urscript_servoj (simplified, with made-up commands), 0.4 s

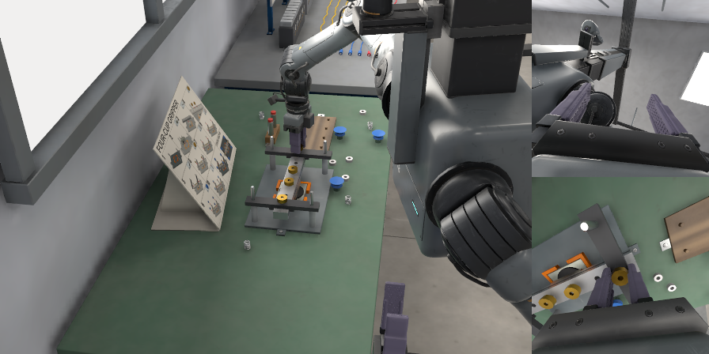R joints 18 93 -66 67 -45 20 -77, 208 -765 97, 0 0 -100, -51 -86 0, 27. L joints -42 8 16 133 7 95 24, 176 293 479, -10 -30 95, 20 93 32, 94. Torso joints 568. Base. Camera 378 992 1191, -3 -83 -56, -100 7 -4
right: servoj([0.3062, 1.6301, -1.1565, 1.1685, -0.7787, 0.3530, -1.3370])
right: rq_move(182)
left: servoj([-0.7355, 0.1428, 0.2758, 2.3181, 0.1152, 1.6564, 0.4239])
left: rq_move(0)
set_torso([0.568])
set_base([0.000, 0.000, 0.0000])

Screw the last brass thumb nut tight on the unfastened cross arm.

right: servoj([0.3401, 1.6331, -1.1902, 1.1784, -0.7773, 0.3462, -0.4286])
right: rq_move(255)
left: servoj([-0.7349, 0.1413, 0.2778, 2.3178, 0.1148, 1.6566, 0.4263])
set_base([0.000, 0.000, -0.0001])
